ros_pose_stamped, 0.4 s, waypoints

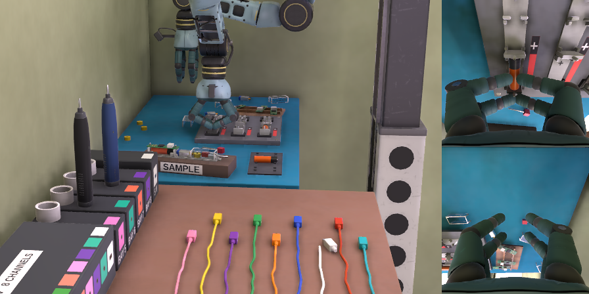R 439 -266 98, 0 -1 -100, 0 -100 1, 31, tips 18 -24 131, 19 24 131, -19 24 131, -19 -23 131. L 337 21 18, 0 11 -99, -100 0 0, 4, tips 19 9 106, 19 -11 106, -19 -6 108, -19 7 108. Base. Camera 160 1763 526, 9 -95 -30, -100 -9 0
right_pose: {position: {x: 0.4395, y: -0.2664, z: 0.0976}, orientation: {x: 1.000, y: -0.001, z: 0.001, w: 0.004}}
right_gripper: {position: 0.0314}
right_thumb: {thumb_x: 0.0185, thumb_y: -0.0236, thumb_z: 0.1314}
right_index: {index_x: 0.0186, index_y: 0.0239, index_z: 0.1313}
right_middle: {middle_x: -0.0186, middle_y: 0.0236, middle_z: 0.1314}
right_ring: {ring_x: -0.0186, ring_y: -0.0233, ring_z: 0.1314}
left_pose: {position: {x: 0.3372, y: 0.0214, z: 0.0176}, orientation: {x: -0.705, y: 0.707, z: 0.039, w: 0.041}}
left_gripper: {position: 0.0037}
left_thumb: {thumb_x: 0.0186, thumb_y: 0.0087, thumb_z: 0.1059}
left_index: {index_x: 0.0186, index_y: -0.0112, index_z: 0.1058}
left_middle: {middle_x: -0.0186, middle_y: -0.0057, middle_z: 0.1077}
left_ring: {ring_x: -0.0186, ring_y: 0.0070, ring_z: 0.1076}
base: {forward: 0.0000, left: 0.0000, turn_left: 0.000}

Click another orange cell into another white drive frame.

right_pose: {position: {x: 0.4416, y: -0.2673, z: 0.0969}, orientation: {x: 1.000, y: -0.001, z: 0.000, w: 0.004}}
right_gripper: {position: 0.0310}
right_index: {index_x: 0.0186, index_y: 0.0238, index_z: 0.1314}
right_middle: {middle_x: -0.0186, middle_y: 0.0233, middle_z: 0.1308}
right_ring: {ring_x: -0.0186, ring_y: -0.0232, ring_z: 0.1314}
left_pose: {position: {x: 0.3376, y: 0.0224, z: 0.0212}, orientation: {x: -0.704, y: 0.706, z: 0.050, w: 0.049}}
left_gripper: {position: 0.0114}
left_thumb: {thumb_x: 0.0186, thumb_y: 0.0130, thumb_z: 0.1058}
left_index: {index_x: 0.0186, index_y: -0.0161, index_z: 0.1057}
left_middle: {middle_x: -0.0186, middle_y: -0.0099, middle_z: 0.1079}
left_ring: {ring_x: -0.0186, ring_y: 0.0115, ring_z: 0.1077}
base: {forward: 0.0001, left: -0.0001, turn_left: 0.000}
